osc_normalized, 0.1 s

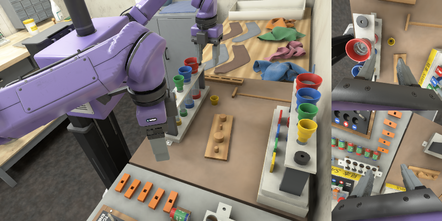R 411 -314 234, 0 0 -100, -38 93 0, 67. L 433 111 207, -1 0 -100, 97 -24 -1, 52. Base. Camera 579 -599 583, -35 70 -63, 93 32 -16

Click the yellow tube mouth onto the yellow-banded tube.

[0.000, 0.000, 0.000, 0.000, 0.000, 0.000, -0.43, 0.021, 0.011, -0.146, -0.001, 0.000, 0.026, -0.10, 0.000, 0.000, 0.000]
